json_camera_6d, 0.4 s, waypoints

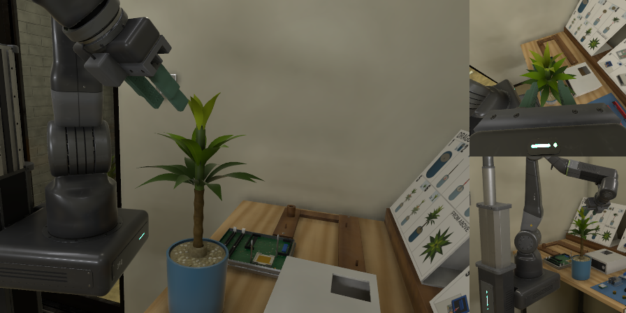R -98 -82 469, 42 52 75, 81 16 -57, 40. Base. Camera 407, 5 -98 -21
{"arm": {"position": [-0.098, -0.082, 0.469], "rotation": [0.410, -0.842, 0.351, 0.809, 0.158, -0.565], "gripper": 0.040}, "base": [0.000, 0.000, 0.000]}

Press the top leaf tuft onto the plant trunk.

{"arm": {"position": [-0.109, -0.095, 0.448], "rotation": [0.409, -0.843, 0.349, 0.811, 0.161, -0.562], "gripper": 0.040}, "base": [0.000, 0.000, 0.000]}
